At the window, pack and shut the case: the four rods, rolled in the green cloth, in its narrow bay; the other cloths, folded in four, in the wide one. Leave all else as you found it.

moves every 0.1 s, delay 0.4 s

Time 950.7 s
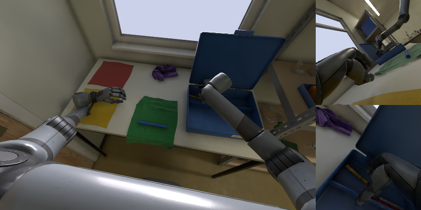C557 R568658370499600496522504598066t518479619i525563625m506562625r488533568e594604262 L451657363579559514442581489022t517472624i525434625m506434625r486434621e421604289 E510556

R500506499
R500506500
R500506500
R500505500
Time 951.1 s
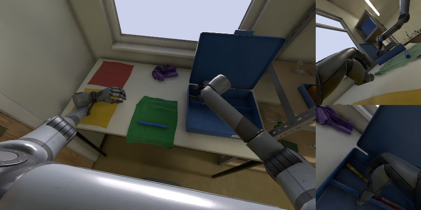C557 R568660370499600497522504598066t518479619i525563625m506562625r488533568e593604262 L451657363579559514442581489022t517472624i525434625m506434625r486434621e421604289 E510556

R500506499e502499501
R500506500
R501505500
R499505500
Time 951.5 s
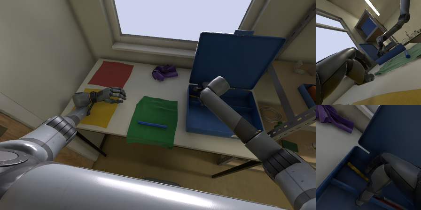C557 R568662370499600497522504598066t518479619i525563625m506562625r488533568e592605262 L451657363579559514442581489022t517472624i525434625m506434625r486434621e420604289 E510556

R500506500t500502501
R500505500t500505502
R500500500t501508503
Rt500506503
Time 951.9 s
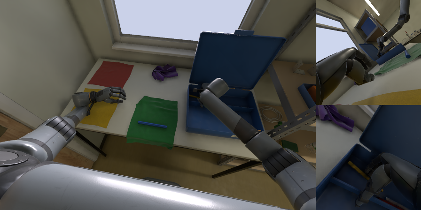C557 R568664370499600497522504598067t518479619i525563625m506562625r488533568e592605262 L451657363579559514442581490022t517472624i525434625m506434625r486434621e420604289 E510556

Rt501503501
Rt501502501
hold
Rt501502501
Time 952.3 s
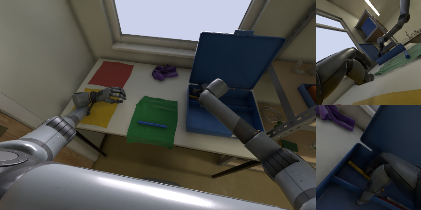C557 R568665370499600496522504598064t517482620i525563625m506562625r488533568e592605263 L451657364579559514442581490022t517472624i525434625m506434625r486434621e420604289 E510556

Rt501502501
hold
R501502500t501502501
hold
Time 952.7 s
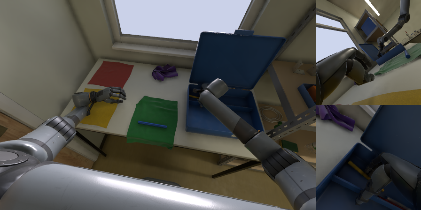C557 R568665370499600496522504598064t518481620i525563625m506562625r488533568e592605263 L451657364579559514442581490022t517472624i525434625m506434625r486434621e420604289 E510556

R500503499500499500500t500502501
R500503498
R500504496500499499500t499502501
R500503496501499499500t498502501
R500501496501498500500t498502501
R499500495500498500500
R499500495500498500500t500499499
